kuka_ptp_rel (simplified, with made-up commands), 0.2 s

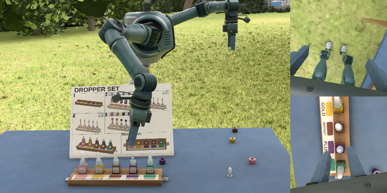R joints 67 117 -108 73 -81 66 124, 16 -743 142, -27 -5 -96, -18 98 0, 30. L joints 108 23 -94 91 -73 92 -112, 460 62 350, 0 0 -100, 0 -100 0, 110. Torso joints 476. Base. Camera 187 -1943 612, -9 96 -25, 100 8 -4

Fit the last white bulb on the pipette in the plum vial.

R: PTP_REL {A1 -0.22, A2 -3.39, A3 3.41, A4 2.96, A5 -4.93, A6 -0.29, A7 -3.88}
L: PTP_REL {A1 0.03, A2 0.06, A3 0.01, A4 0.17, A5 -0.01, A6 -0.03, A7 0.10}
